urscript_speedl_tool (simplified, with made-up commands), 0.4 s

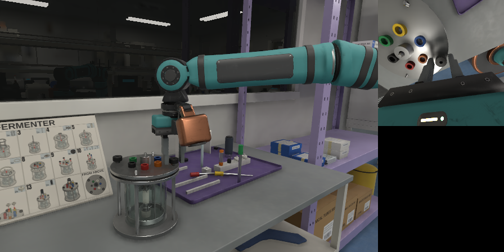R -38 220 674, 0 100 0, 93 0 37, 34. Base. Camera 1212, 0 19 98, 100 -2 0

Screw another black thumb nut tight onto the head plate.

speedl(in_tool([0.001, 0.000, 0.000, 0.02, 0.00, -1.44]), a=5)
rq_move(175)
set_base([0.000, 0.000, 0.000])
